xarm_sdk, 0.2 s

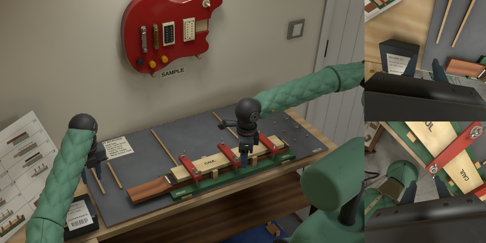R 543 -8 120, 0 0 -100, 86 -51 0, 47. L 677 507 134, 0 0 -100, -1 -100 0, 38. Base. Camera -478 721 1150, 74 -35 -57, -44 -90 -1
right.set_servo_cartesian([543.0, -8.0, 119.8, 180.0, -0.3, 59.3])
right.set_gripper_position(361)
left.set_servo_cartesian([676.8, 507.5, 133.8, 179.8, 0.0, -0.5])
left.set_gripper_position(292)
base.move(0.0, 0.0, 0.0)

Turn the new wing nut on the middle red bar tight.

right.set_servo_cartesian([530.7, 1.2, 120.6, 180.1, -0.2, 66.3])
right.set_gripper_position(357)
left.set_servo_cartesian([676.8, 507.1, 133.9, 179.9, 0.0, -0.5])
base.move(-0.1, -0.1, 0.0)
